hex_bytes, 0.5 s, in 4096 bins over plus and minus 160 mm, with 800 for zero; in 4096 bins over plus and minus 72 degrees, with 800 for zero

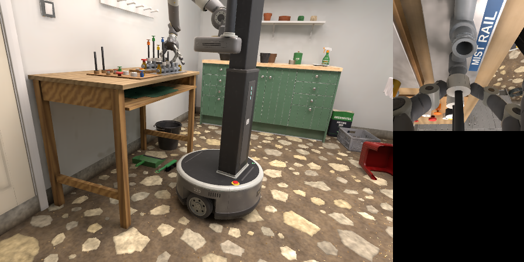R -203 69 1778, -10 86 -49, 95 -5 -29, 32, tips 0 -29 175, 30 107 171, 0 26 177, -30 113 166. Base. Camera 999, 1 32 95, 100 -5 0

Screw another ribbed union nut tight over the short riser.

7F382980BAAF7B9C9CE3F8008008008007F3809800800800800785840800800800
